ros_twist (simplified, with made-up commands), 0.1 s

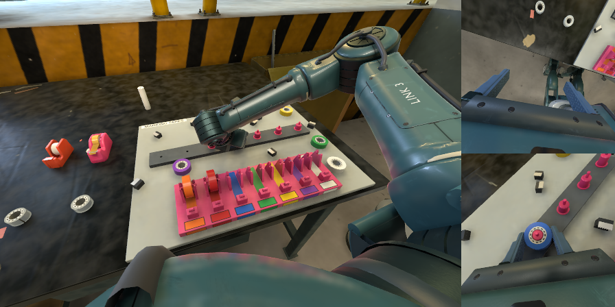R 516 -210 44, 52 -51 -68, -70 -71 0, 51. L 287 337 312, 0 0 -100, 0 -100 0, 110. Base. Head -22 45. Camera 103 -30 415, 66 -27 -70, -37 -93 0

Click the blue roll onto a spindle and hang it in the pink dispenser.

right_twist: {linear: {x: 0.000, y: 0.000, z: 0.060}, angular: {x: 0.00, y: 0.00, z: 0.00}}
right_gripper: {position: 0.041}
left_twist: {linear: {x: 0.000, y: 0.000, z: 0.000}, angular: {x: 0.00, y: 0.00, z: 0.00}}
left_gripper: {position: 0.110}
cmd_vel: {linear: {x: 0.000, y: 0.000}, angular: {z: 0.00}}
head: {pan: 0.00, tilt: 0.00}
